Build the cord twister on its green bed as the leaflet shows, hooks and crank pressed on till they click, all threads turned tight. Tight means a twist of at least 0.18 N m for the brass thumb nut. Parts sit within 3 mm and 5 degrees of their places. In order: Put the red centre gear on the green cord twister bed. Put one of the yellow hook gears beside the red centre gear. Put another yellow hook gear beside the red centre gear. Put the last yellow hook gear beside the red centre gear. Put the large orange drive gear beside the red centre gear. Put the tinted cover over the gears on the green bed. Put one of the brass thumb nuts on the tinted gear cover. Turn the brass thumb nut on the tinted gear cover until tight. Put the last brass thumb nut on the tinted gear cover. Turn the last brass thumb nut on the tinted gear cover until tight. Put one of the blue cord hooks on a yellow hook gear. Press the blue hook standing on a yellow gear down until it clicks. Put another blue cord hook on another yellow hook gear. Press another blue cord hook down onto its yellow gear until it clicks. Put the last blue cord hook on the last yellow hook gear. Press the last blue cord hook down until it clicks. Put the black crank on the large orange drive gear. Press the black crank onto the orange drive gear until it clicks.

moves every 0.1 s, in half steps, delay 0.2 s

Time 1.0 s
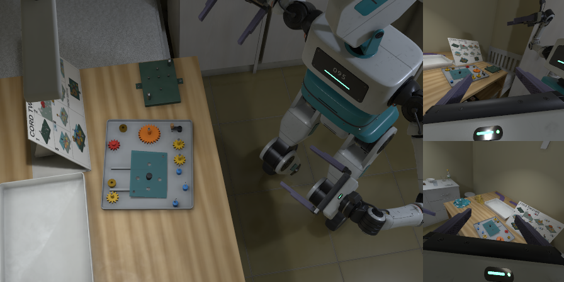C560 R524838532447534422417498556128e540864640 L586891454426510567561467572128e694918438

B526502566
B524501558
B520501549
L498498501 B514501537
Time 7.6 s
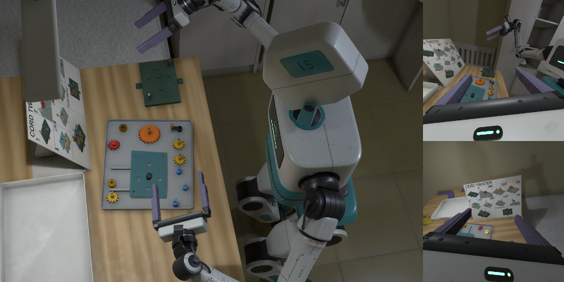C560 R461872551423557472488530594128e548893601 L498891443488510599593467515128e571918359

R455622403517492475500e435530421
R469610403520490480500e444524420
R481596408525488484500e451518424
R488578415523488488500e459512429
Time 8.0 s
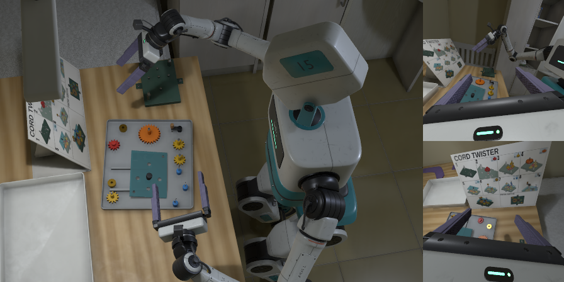C560 R447901532439575474489524596128e532901584 L497891443488510599593467515128e571918359

R496562427521490492500e468506439
R501546442518492495500e478504450
R502532458515494498500
R501520471511494498500
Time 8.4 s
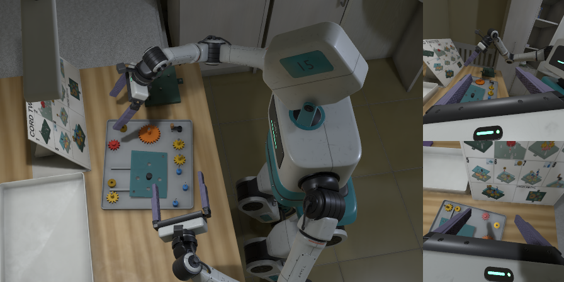C560 R444919514449585484482508598128e523904568 L497891443488510599593467515128e571918359

R500508486
R501502497
hold
hold
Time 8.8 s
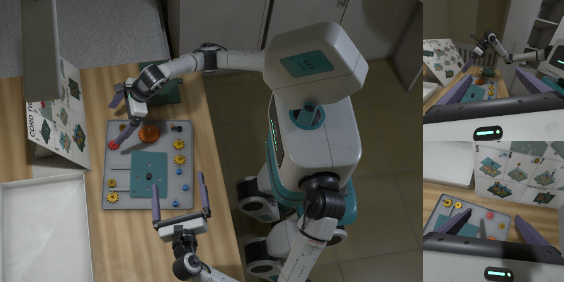C560 R444924507451587490478500598128e520904562 L498891443488510599593467515128e571918359

R496510498500500500460
R491522494500500500460
R490526492500500500460
R493526493
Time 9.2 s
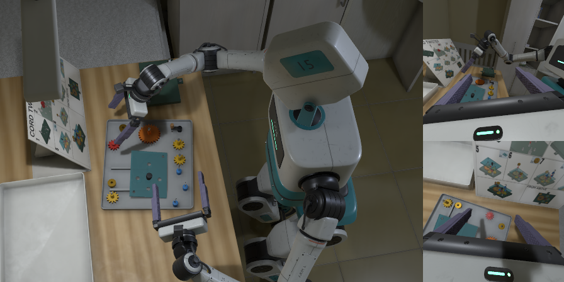C560 R444925507451587489479500598128e520904562 L498891443488510599593467515128e571918359

R494526494500500500460
R494526494500500500460
R494526494500500500460
R494528494500500500460
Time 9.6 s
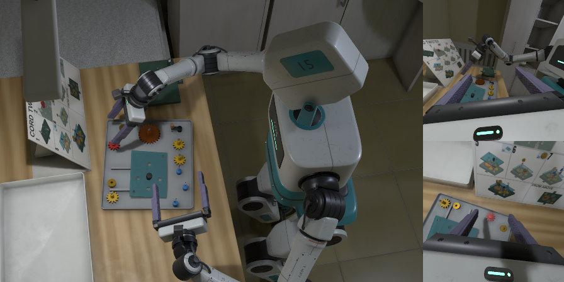C560 R442931505451587489479500598088e521906561 L498891443488510599593467515128e571918359

R495528496498500501472
R495526496
R496528498
R496532498
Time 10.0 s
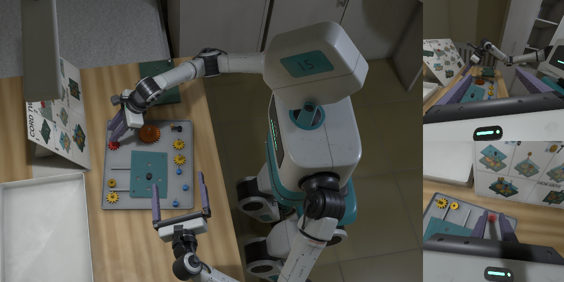C560 R440937504451587489479500598032e522909561 L498891443488510599593467515128e571918359

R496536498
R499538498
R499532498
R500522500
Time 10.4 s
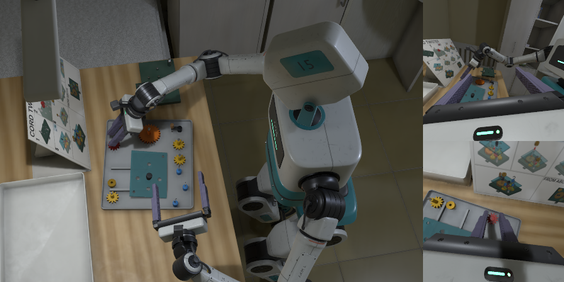C560 R439944504451587489479500598032e523911560 L498891443488510599593467515128e571918359

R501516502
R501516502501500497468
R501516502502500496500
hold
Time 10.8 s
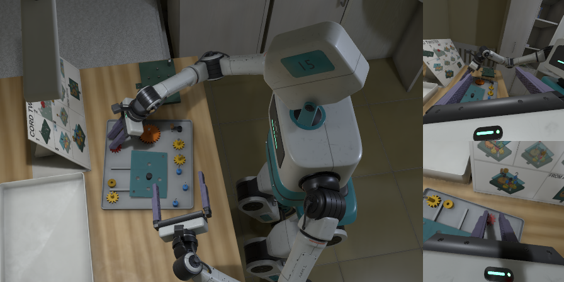C560 R439947503450586488479501598032e524913561 L498891443488510599593467515128e571918359

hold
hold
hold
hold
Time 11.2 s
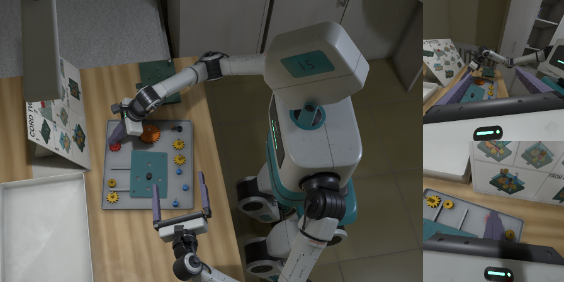C560 R439947503450586489479501598000e524912560 L498891443488510599593467515128e571918359

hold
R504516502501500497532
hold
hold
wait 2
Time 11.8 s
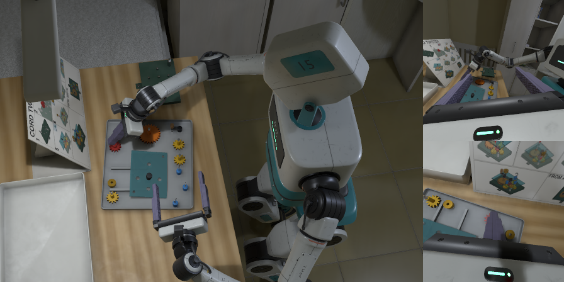C560 R439947503450586488478501598000e524913561 L498891443488510599593467515128e571918359

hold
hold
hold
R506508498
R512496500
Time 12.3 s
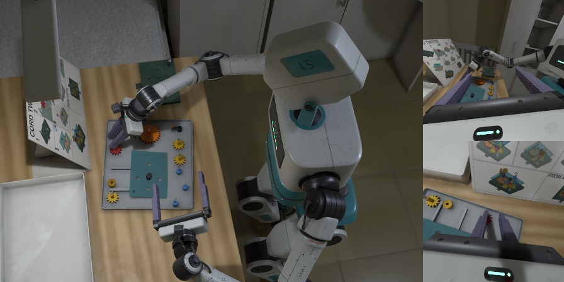C560 R439947504450586488479501598032e524913561 L498891443488510599593467515128e571918359

R517480504
R518462505
R518460505e497494502
R514468503
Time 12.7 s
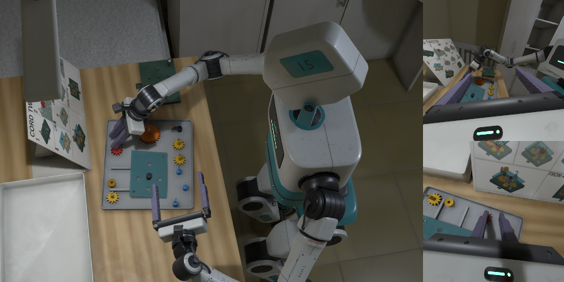C560 R441946504451587489478501598032e524912562 L497891443488510599593467515128e571918359

R508482502
R503492501
hold
hold
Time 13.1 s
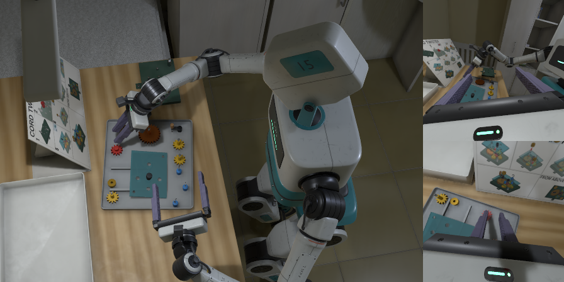C560 R444939505451587489478500598032e524911563 L498891443488510599593467515128e571918359

hold
R495512484
R489526471
R489538471
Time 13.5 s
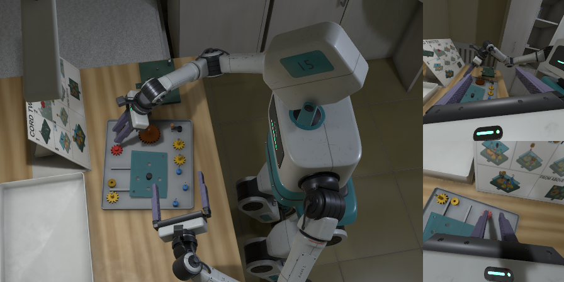C560 R444939504451587489479500598032e524911562 L498891443488510599593467515128e571918359

R493542478
R497536488
R498526497
R500514500
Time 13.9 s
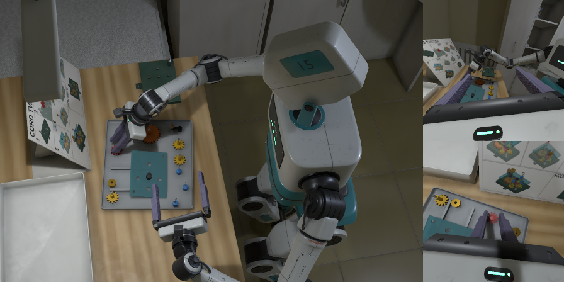C560 R442947498452587489479500598032e523913558 L498891443488510599593467515128e571918359

hold
hold
R500498500500500500468
hold
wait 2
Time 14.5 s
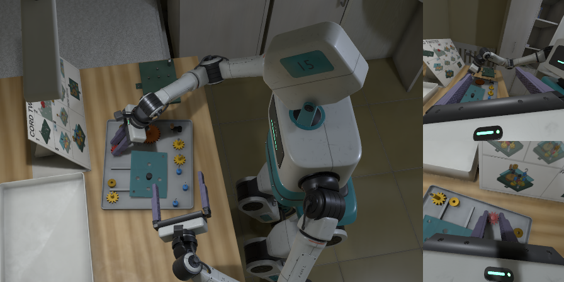C560 R442950498451587489479500598032e524914558 L498891443488510599593467515128e571918359

hold
hold
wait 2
R502478503
R505454511500502500500
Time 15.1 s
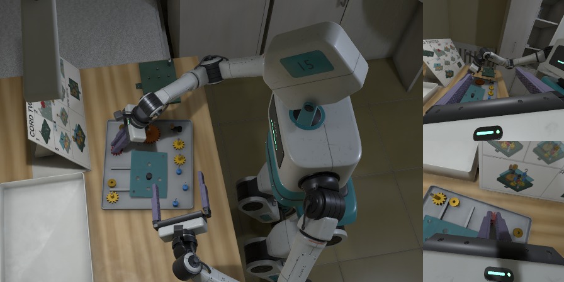C560 R442949498451587489479500598014e524914558 L498891443488510599593467515128e571918359

R513438535500506500500
R523434559500510500500
R532446579500512500500
R539464591501512497500
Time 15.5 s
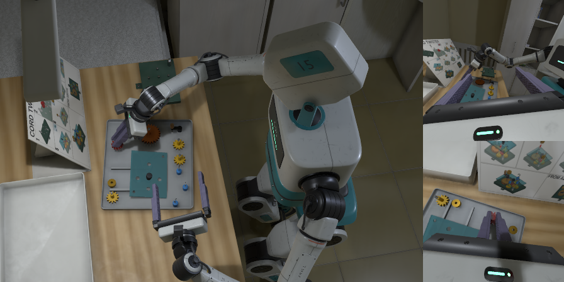C560 R444941502451586490481500598014e523912560 L498891442488510599593467515128e571918359

R542480599501514497500
R541488602502514499500e547500570
R542494603502512499500e556500569
R544498602499512498500
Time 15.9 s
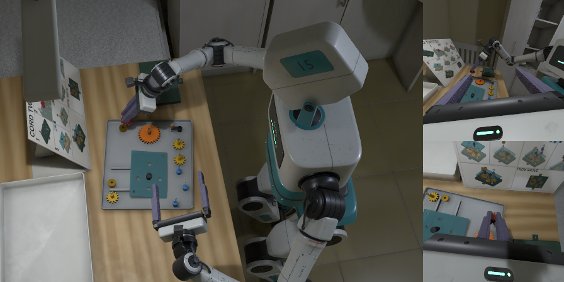C560 R452931521450586494490501600014e529909575 L498891443488510599593467515128e571918359

R544502602500512500500
R543504601502512499500
R541504602501514497500
R541506602499514498500
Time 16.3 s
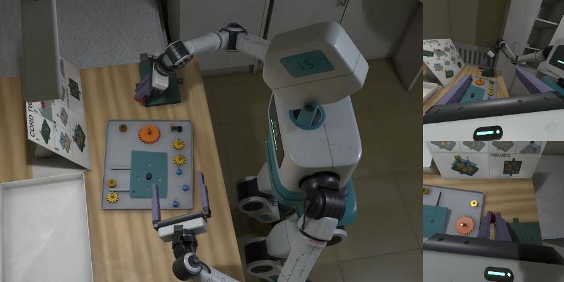C560 R462931544449586499499501600014e544908591 L498891443488510599593467515128e571918359

R541512597500512500500
R536516586502510499500e583442551
R525520558502508499500e554458529
R515524531502506499500
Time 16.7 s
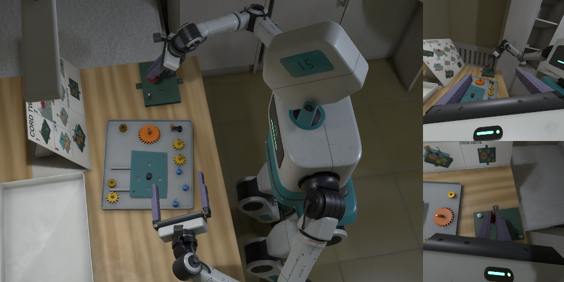C560 R471932566450587504509501600014e562898606 L498891443488510599593467515128e571918359

R506516513
hold
hold
hold
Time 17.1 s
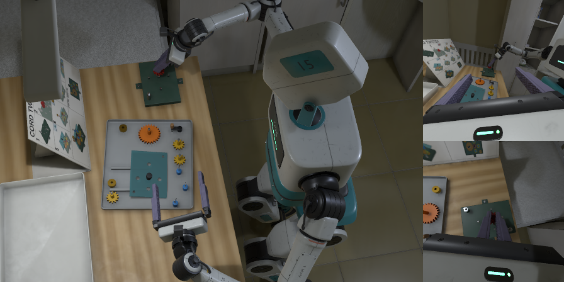C560 R475936575450587506513500599014e571892610 L498891443488510599593467515128e571918359

R498512501
R499522503498498501500
R499526503
R499524503
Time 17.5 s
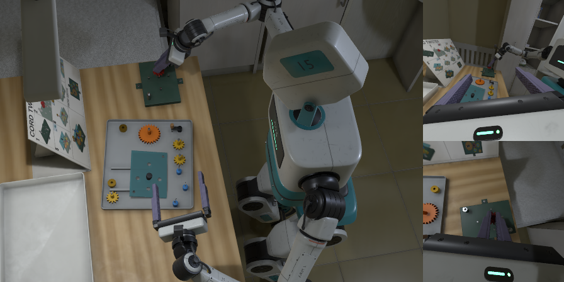C560 R475938575451587506513500599014e571892610 L498891443488510599593467515128e571918359

R500522500
R500516500
R500514500
R499514498
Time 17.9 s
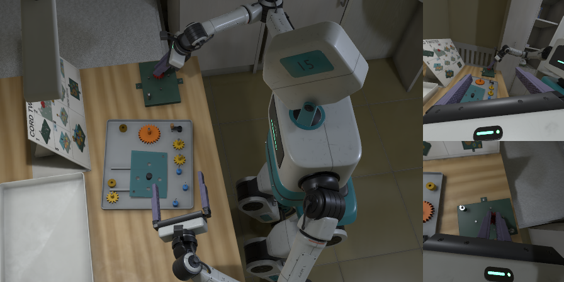C560 R474943575450587505512501599014e572893610 L498891443488510599593467515128e571918359

R499514498
R500512500
R501508502
R500504500
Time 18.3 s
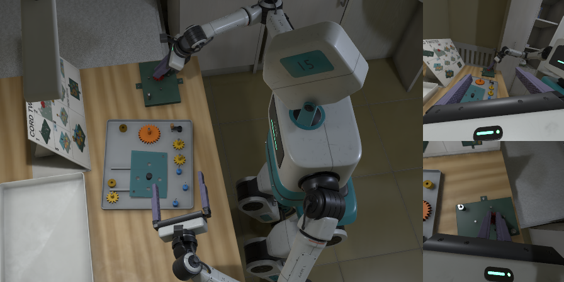C560 R474946575450587505512501599014e573895609 L498891443488510599593467515128e571918359

hold
hold
R500504500500500500512
hold
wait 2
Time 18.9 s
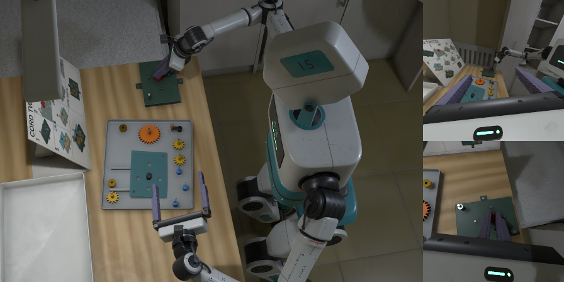C560 R474946575450586506512501599014e573895609 L498891443488510599593467515128e571918359

R500500500
hold
R499486498
R498466494
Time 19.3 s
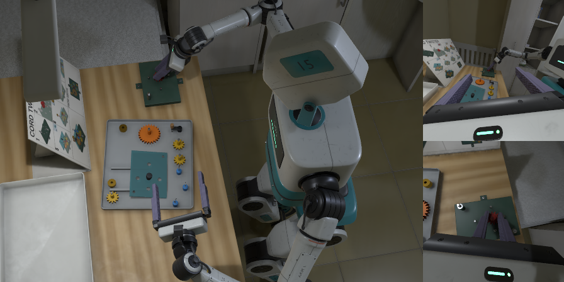C560 R474947575450586506512501599026e573895609 L498891443488510599593467515128e571918359

R493448474500496500500
R488440444500490500500
R482448419500486500500
R478462402500484500500
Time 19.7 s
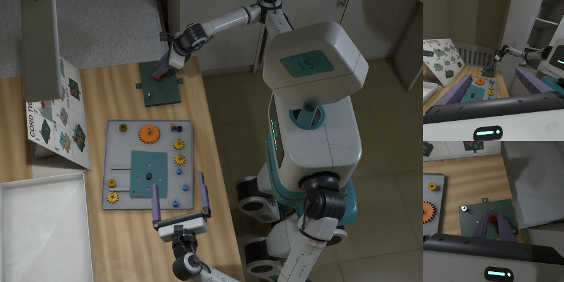C560 R474940573450586505511501599026e570894609 L498891443488510599593467515128e571918359

R474476393500484500500
R473484391501484502500
R475490390499484503500
R476496392498486501500
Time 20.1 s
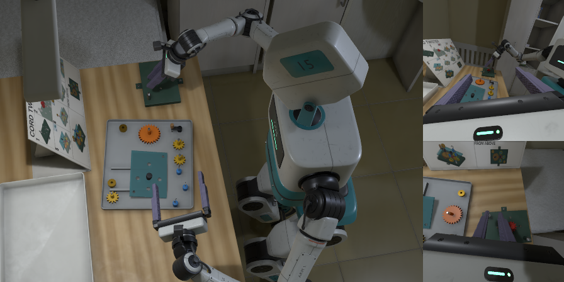C560 R469931552450587500500500600026e553904599 L498891443488510599593467515128e571918359

R476500392500486500500
R475500390500484500500
R475498390498484501500
R476498392498484501500e450490440
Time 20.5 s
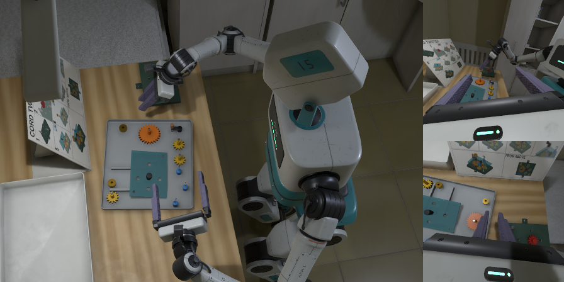C560 R463930528450586494489500599026e537909584 L498891443488510599593467515128e571918359

R476500392498484501500e453486438
R476500392498484501500
R478500391498486501500
R478502391498486501500
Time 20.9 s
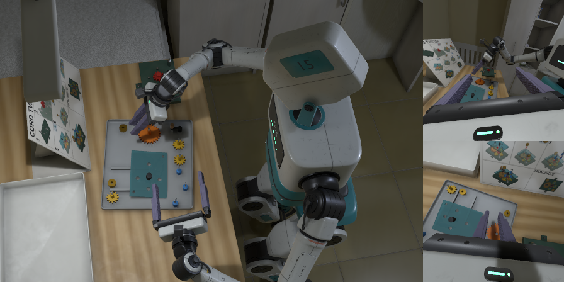C560 R458930504451586488476500597026e525908568 L498891443488510599593467515128e571918359

R476504392499484503500
R477508394499484503500
R476514396498486501500
R478522402498486501500
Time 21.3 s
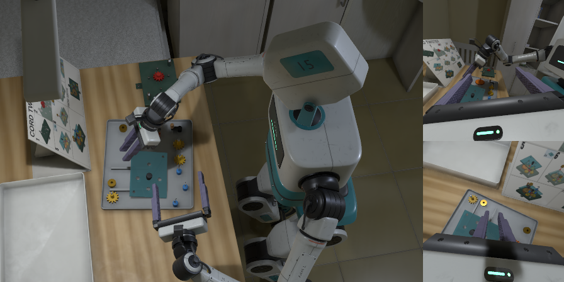C560 R452931479452586482465500594026e517906550 L498891443488510599593467515128e571918359

R484528427498488501500
R490532459498492501500
R495526484498496501500
R500514496
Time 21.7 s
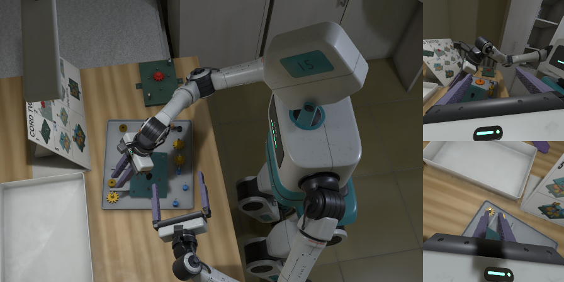C560 R448935459454586478456500590026e514903535 L498891442488510599593467515128e571918359

hold
hold
R488514496
R479526490
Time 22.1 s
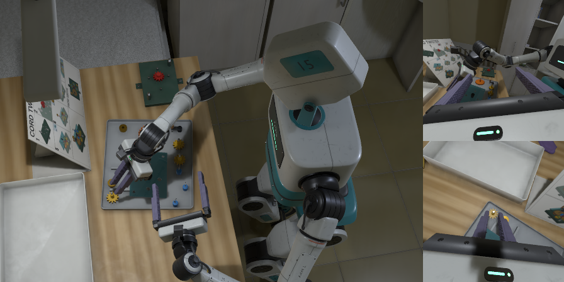C560 R447939456454586476454500589026e515904534 L498891443488510599593467515128e571918359

R481536489
R486538490
R492532495
R497522499
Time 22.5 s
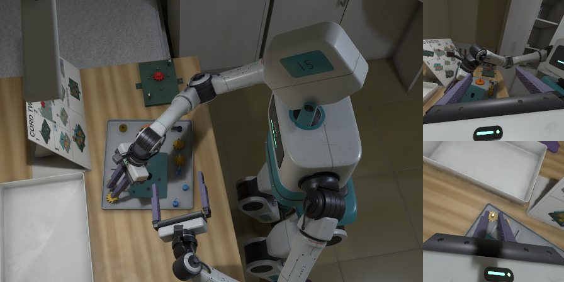C560 R444944455454586476454500589026e515905531 L498891443488510599593467515128e571918359

R500512500
hold
hold
R501500502500500500474
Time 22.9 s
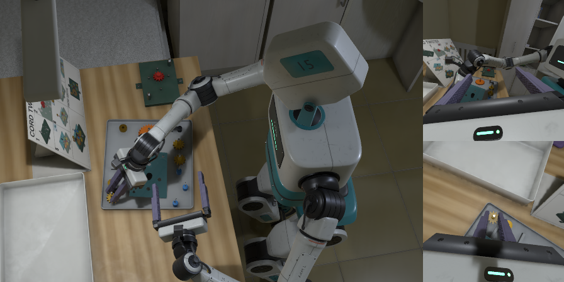C560 R443949454454586476454500589026e516906530 L498891443488510599593467515128e571918359

hold
R500500500
hold
hold
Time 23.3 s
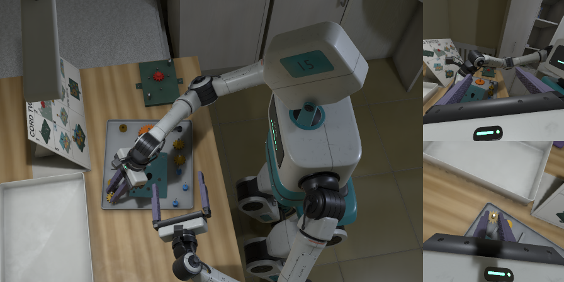C560 R443949454454586476454500589016e516906531 L498891443488510599593467515128e571918359

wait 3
R499478503
R501456509
R506440532500506500500e493488519
R511438555500512500500
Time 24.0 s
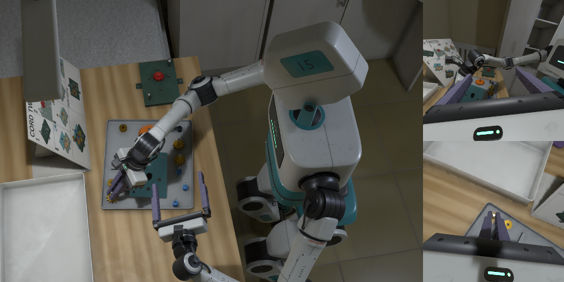C560 R443947454454586476454500589010e516906531 L497891443488510599593467515128e571918359

R514448577500514500500
R516462592502516499500
R518476598501516497500
R520486601501516497500
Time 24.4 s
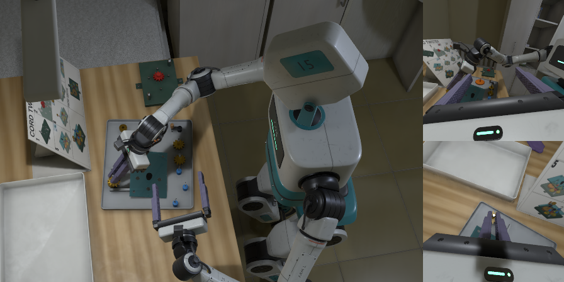C560 R445934465452585479461500592010e515904539 L498891443488510599593467515128e571918359

R521494603502516499500
R519498604500514500500
R518500602499514498500e531512570
R519502604501516497500e535512566
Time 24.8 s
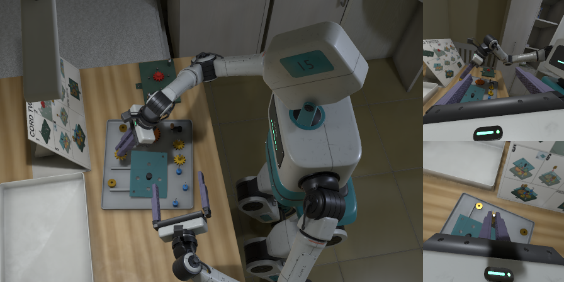C560 R450930488450585486472500596010e518905555 L498891443488510599593467515128e571918359

R520502601502516499500
R520502601502516499500
R519502604500516500500
R518500602500516500500
